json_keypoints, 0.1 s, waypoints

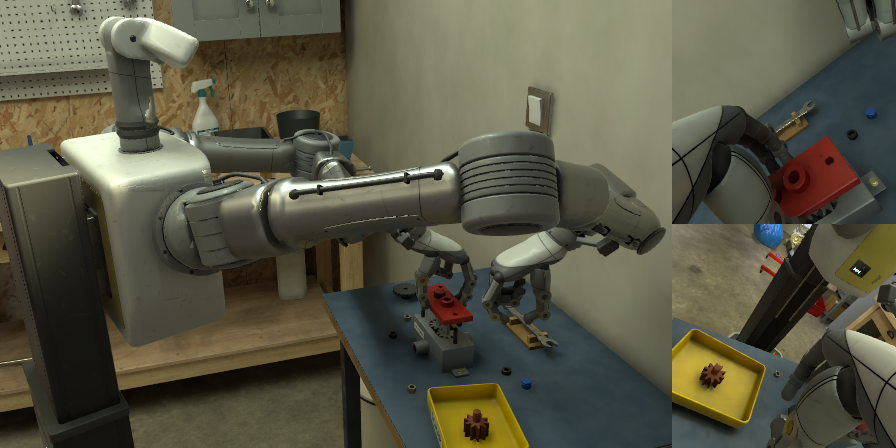R 489 -408 154, 0 0 -100, -79 62 0, 10, tips 17 32 122, 18 69 124, 7 47 79, -11 44 71. L 500 -229 111, 0 0 -100, -95 31 0, 51, tips 13 -16 134, 26 -83 135, 7 -83 135, -11 -46 60. Base. Camera -232 -1016 692, 50 78 -37, 83 -55 -4
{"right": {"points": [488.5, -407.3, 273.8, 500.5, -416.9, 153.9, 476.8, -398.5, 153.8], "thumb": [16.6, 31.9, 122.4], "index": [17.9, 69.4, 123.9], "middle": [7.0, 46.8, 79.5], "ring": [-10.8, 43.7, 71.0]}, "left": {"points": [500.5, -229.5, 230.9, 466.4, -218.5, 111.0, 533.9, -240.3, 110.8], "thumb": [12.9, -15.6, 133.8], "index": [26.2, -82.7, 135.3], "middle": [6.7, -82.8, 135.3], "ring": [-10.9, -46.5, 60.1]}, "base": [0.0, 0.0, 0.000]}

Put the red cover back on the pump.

{"right": {"points": [488.6, -408.0, 273.2, 500.8, -417.7, 153.2, 476.4, -399.2, 153.1], "thumb": [16.4, 31.6, 122.3], "index": [17.8, 69.9, 123.8], "middle": [7.0, 47.4, 78.7], "ring": [-10.8, 44.2, 69.8]}, "left": {"points": [500.5, -228.8, 223.4, 473.3, -220.0, 103.4, 527.0, -238.0, 103.3], "thumb": [10.9, -33.6, 130.8], "index": [24.6, -73.8, 133.6], "middle": [6.6, -73.9, 133.1], "ring": [-10.9, -45.9, 60.4]}}
